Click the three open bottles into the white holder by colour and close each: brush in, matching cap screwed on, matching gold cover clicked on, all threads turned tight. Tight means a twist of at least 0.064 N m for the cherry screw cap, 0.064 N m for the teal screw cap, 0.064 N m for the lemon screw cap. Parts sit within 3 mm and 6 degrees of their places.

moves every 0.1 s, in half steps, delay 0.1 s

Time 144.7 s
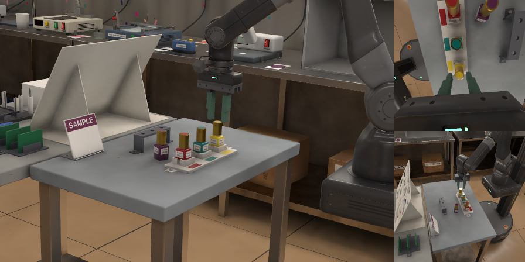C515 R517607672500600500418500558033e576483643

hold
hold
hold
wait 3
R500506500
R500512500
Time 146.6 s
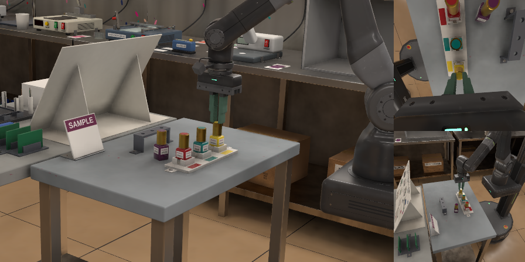C515 R516608672500600500418500558014e575483643

hold
hold
hold
hold
hold
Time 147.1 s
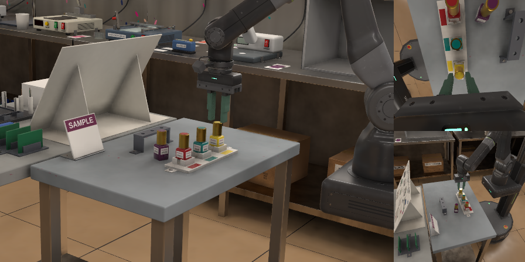C515 R516607672500600500418500558039e575483643

R502502499
R502522499
R503544501
R501552502
R500550500
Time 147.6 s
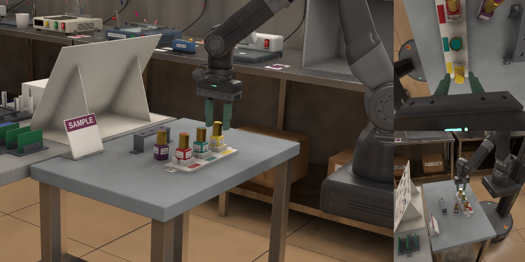C515 R517613672500600500418500558043e572484644

R502540499
R504526499501500502460
R502512499501500502460
R502504499498500501460
hold
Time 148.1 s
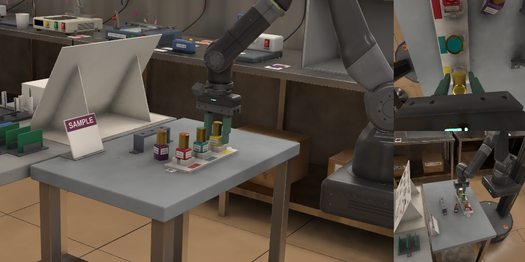C515 R516621672500600500418500558042e565488645

R503500501500500500469
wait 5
R502498499
hold
hold
R503496501
hold
hold
hold
hold
R502498499500498500511
hold
R502500499
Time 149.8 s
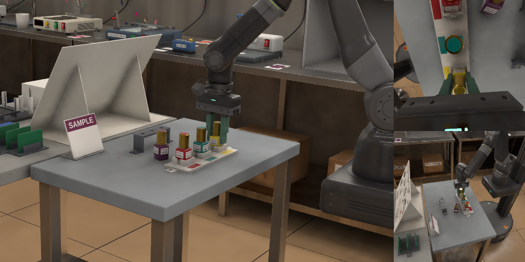C515 R517621672500600500419500559030e565488645

hold
hold
hold
hold
hold
R503466501500500500540
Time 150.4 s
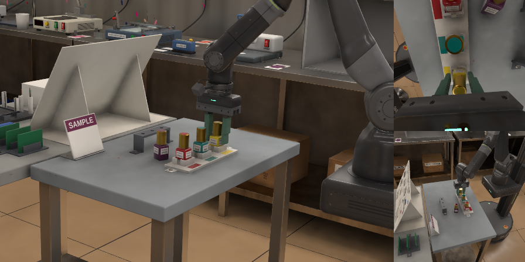C515 R517621671500600500418500558041e565488645

R503432501500500500540
R506406498501500502540
R510398492500500500540
R524396483500500500540
R535406474500500500533
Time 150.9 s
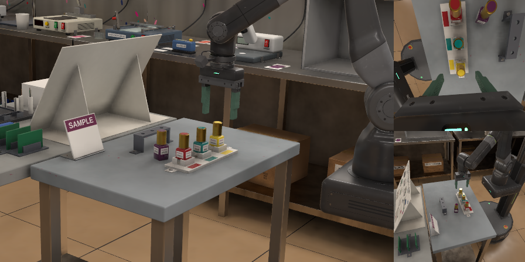C515 R518600671500600500418500558081e579481642

R544438469
R543470471
R526490484
R509498495
hold
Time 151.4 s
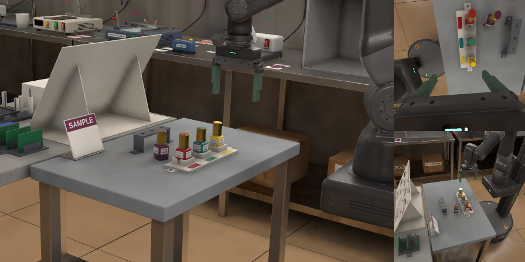C515 R527589665499600500418499558110e597476637

R502500499
hold
hold
hold
hold
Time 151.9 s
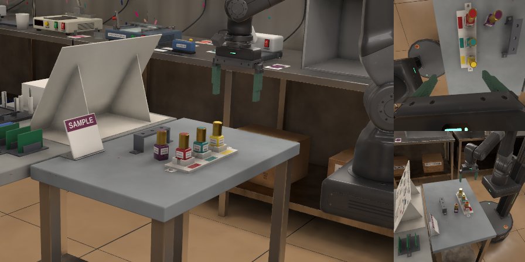C515 R527589664500600500418500558110e597476637

hold
hold
hold
hold
hold
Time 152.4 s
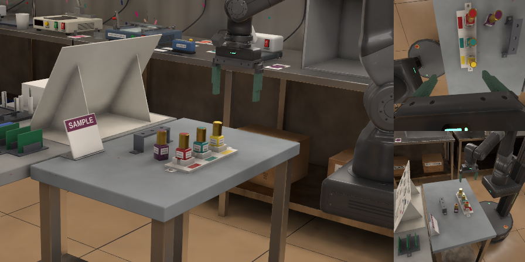C515 R527589664500600500418500558110e597476637

done
